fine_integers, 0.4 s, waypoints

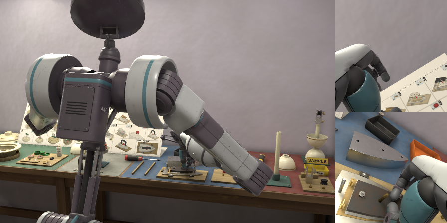R 634 -114 36, -1 -1 -100, 100 -9 -1, 0, tips 24 45 134, 27 72 136, 9 54 89. L 845 302 342, 36 4 -93, -93 -10 -36, 39, tips 22 -17 145, 22 -99 147, 9 -54 92. Base. Camera -988 -625 677, 92 35 -20, 36 -93 0
63429,-11361,3623,-23172,-21185,162,0,2429,4491,13371,2702,7199,13583,902,5420,8876,84520,30200,34212,-21162,18965,-3504,3875,2192,-1738,14506,2192,-9907,14663,877,-5399,9249,0,0,0

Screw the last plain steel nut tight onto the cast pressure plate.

63695,-11462,3637,-13678,-28214,210,0,2423,4789,13375,2688,6981,13579,851,5416,9224,84490,30088,34277,-21153,18961,-3495,3929,2232,-1761,14559,2153,-9847,14688,878,-5423,9239,-11,-5,3
